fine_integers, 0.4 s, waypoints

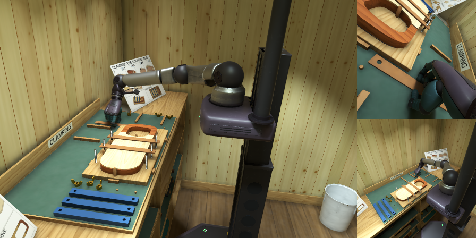R 600 -187 12, 0 -1 -100, 4 100 -1, 11, tips 17 28 107, 17 65 108, 6 44 66, -9 41 58, -21 41 53. Base. Camera 125 1067 647, 11 -91 -41, -99 -14 5
60010,-18722,1242,-656,-31367,89,1115,1744,2791,10660,1748,6457,10793,631,4356,6551,-950,4099,5826,-2145,4103,5270,0,0,0

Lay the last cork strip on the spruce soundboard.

59872,-17731,6242,-686,-31452,-51,0,1743,3386,10355,1867,5706,10438,632,4458,6329,-1046,4138,5700,-2106,4153,5149,-69,-6,3
